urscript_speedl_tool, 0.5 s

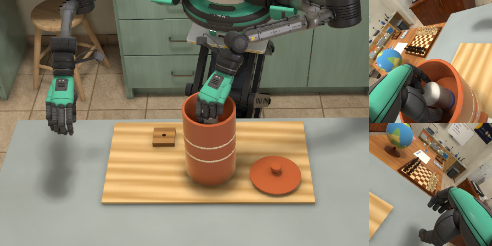R -372 1176 1261, -1 98 -21, -3 -21 -98, 50, tips 15 14 124, 21 79 125, 4 79 125, -12 80 121, -28 82 109. L 19 1162 1266, 0 100 0, 61 0 80, 38, tips 15 -10 124, 15 -83 125, 6 -44 74, -10 -40 65, -21 -39 59. Base. Camera 1398, -3 68 73, 100 4 0

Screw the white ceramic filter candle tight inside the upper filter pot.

speedl(in_tool([0.000, 0.000, 0.000, 0.00, 0.00, 0.00]), a=5) # right
rq_move(122) # right
set_thumb([0.000, 0.000, 0.000]) # right
set_index([0.000, 0.000, 0.000]) # right
set_middle([0.000, 0.000, 0.000]) # right
set_ring([0.000, 0.000, 0.000]) # right
set_little([0.000, 0.000, 0.000]) # right
speedl(in_tool([0.000, 0.000, 0.000, -0.01, 0.02, -2.02]), a=5) # left
rq_move(155) # left
set_thumb([0.000, 0.000, 0.000]) # left
set_index([0.000, 0.000, 0.000]) # left
set_middle([0.000, 0.000, 0.000]) # left
set_ring([0.000, 0.000, 0.000]) # left
set_little([0.000, 0.000, 0.000]) # left
set_base([0.000, 0.000, 0.000])
